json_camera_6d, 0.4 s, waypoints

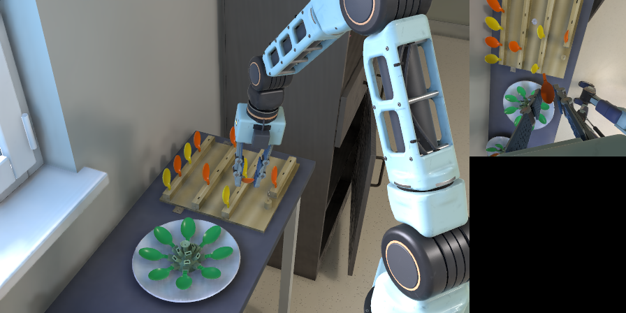R 30 45 1226, -13 73 66, 99 6 13, 30. Base. Camera 968, 0 -78 -62
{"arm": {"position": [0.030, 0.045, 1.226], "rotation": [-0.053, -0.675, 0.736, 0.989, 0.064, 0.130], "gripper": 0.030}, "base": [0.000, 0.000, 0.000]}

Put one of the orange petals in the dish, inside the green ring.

{"arm": {"position": [0.005, 0.079, 1.185], "rotation": [-0.488, -0.601, 0.633, 0.868, -0.260, 0.422], "gripper": 0.029}, "base": [0.000, 0.000, 0.000]}
